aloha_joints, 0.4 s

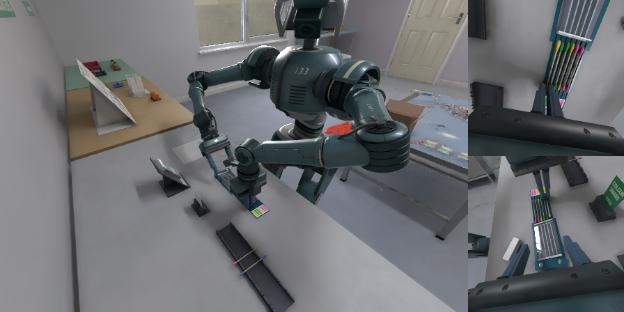R joints 76 42 -96 109 -82 39 -34, 408 -6 53, 0 70 -71, 100 1 0, 68. L joints 92 41 -110 107 -95 72 -24, 428 167 21, 0 0 -100, -100 0 0, 5. Torso joints 439. Base. Camera 718 544 558, -44 -68 -58, -83 56 -4
[1.600, 0.720, -1.921, 1.868, -1.650, 1.249, -0.412, 0.04, 1.329, 0.725, -1.682, 1.900, -1.425, 0.676, -0.594, 0.61, 0.439, 0.000, 0.000, 0.000]

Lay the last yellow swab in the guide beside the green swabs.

[1.600, 0.720, -1.920, 1.869, -1.650, 1.249, -0.412, 0.09, 1.330, 0.725, -1.682, 1.900, -1.425, 0.676, -0.593, 0.61, 0.439, 0.000, 0.000, 0.000]
